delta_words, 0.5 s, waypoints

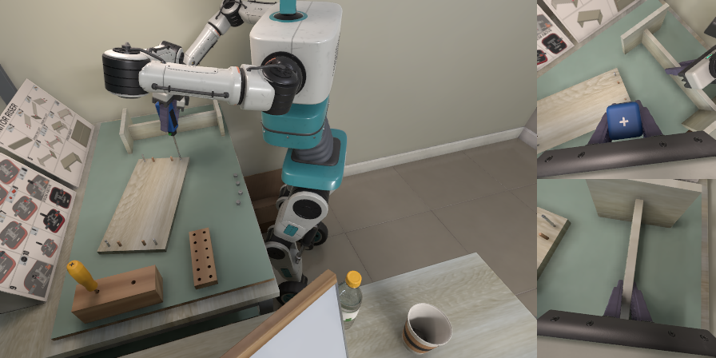R -442 735 1110, -33 94 -9, -27 0 96, 16. L -373 579 899, -30 95 7, 23 0 97, 42. Base. Camera 1534, -3 69 72, 100 4 0

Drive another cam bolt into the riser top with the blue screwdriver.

R right 0 tipaway 0 close 16 L down 13 near 1 tipaway 0 close 10 B500500500
